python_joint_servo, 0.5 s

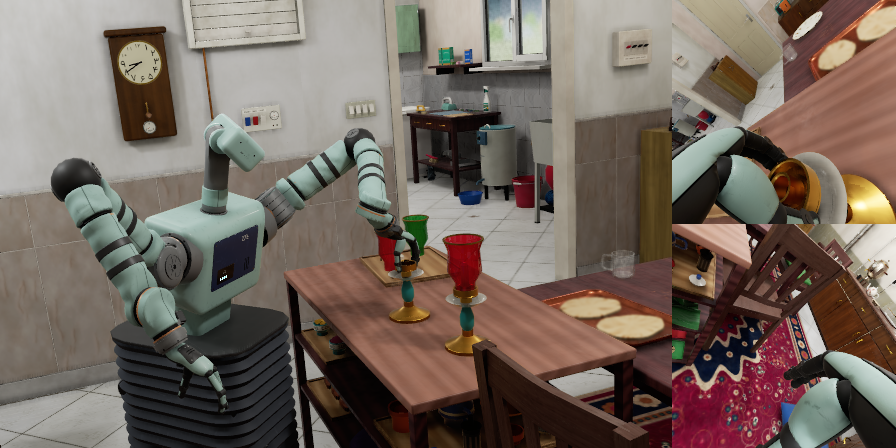R joints 20 146 -51 135 42 1 84, 353 -437 83, -9 2 -100, 100 1 -9, 81, tips 13 -10 103, 18 89 104, 3 90 105. L joints 135 67 -120 120 -127 109 -72, 487 261 144, 0 0 -100, -30 -95 0, 48, tips 15 -8 104, 18 -69 105, 4 -70 105. Torso joints 157. Base. Camera 1194 -1357 683, -48 85 -23, 88 47 -9
right.servo_j([0.345, 2.543, -0.890, 2.354, 0.726, 0.016, 1.470])
right.gripper.move(0.081)
right.move_thumb(0.013, -0.010, 0.103)
right.move_index(0.018, 0.089, 0.104)
right.move_middle(0.003, 0.090, 0.105)
left.servo_j([2.355, 1.168, -2.090, 2.092, -2.216, 1.909, -1.255])
left.gripper.move(0.048)
left.move_thumb(0.015, -0.008, 0.104)
left.move_index(0.018, -0.069, 0.105)
left.move_middle(0.004, -0.070, 0.105)
torso.move(0.157)
base.move(0.000, 0.000, 0.000)

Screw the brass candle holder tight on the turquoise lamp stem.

right.servo_j([0.342, 2.541, -0.885, 2.354, 0.727, 0.012, 1.472])
left.servo_j([2.375, 1.523, -2.139, 2.334, -2.396, 1.313, -1.863])
left.gripper.move(0.032)
left.move_thumb(0.014, -0.049, 0.093)
left.move_index(0.017, -0.043, 0.099)
left.move_middle(0.004, -0.054, 0.102)
